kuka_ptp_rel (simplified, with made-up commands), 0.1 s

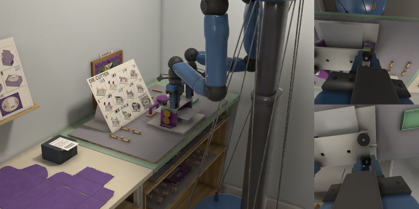R joints -29 -13 116 0 -103 25, 319 -82 144, 0 0 -100, 7 -100 0, 26. L joints -28 -13 116 0 -102 -159, 319 88 143, 0 0 -100, 13 99 0, 25. Torso joints 831. Base. Camera -624 1845 1001, 47 -79 -39, -86 -52 1

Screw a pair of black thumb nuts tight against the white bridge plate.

R: PTP_REL {A1 -0.03, A2 -0.03, A3 0.02, A4 -0.01, A5 0.06, A6 3.66}
R: GRIP(36.5)
L: PTP_REL {A1 0.05, A2 0.01, A3 -0.01, A4 0.03, A5 -0.03, A6 -2.94}
L: GRIP(39.8)
